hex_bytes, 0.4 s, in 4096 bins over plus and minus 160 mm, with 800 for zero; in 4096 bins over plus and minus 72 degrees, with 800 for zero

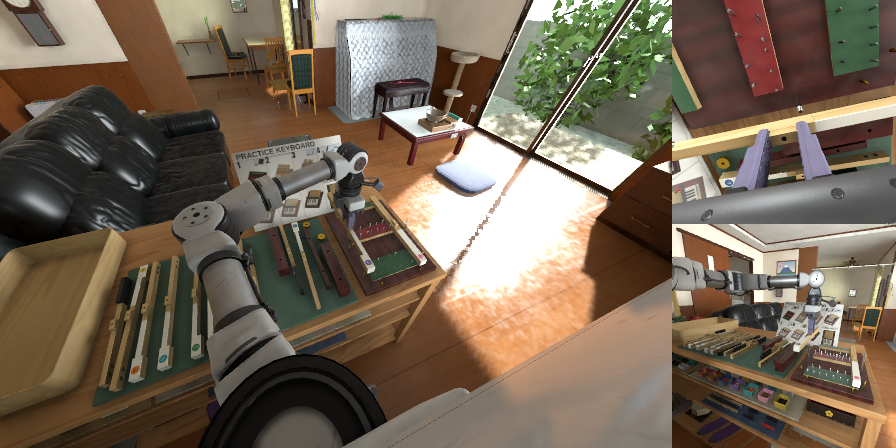R 38 515 511, 0 100 0, 36 0 -93, 28. Base. Camera 668, 0 72 69, 100 0 0

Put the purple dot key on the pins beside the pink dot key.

DAD7D286D7F9804806FFF800800800
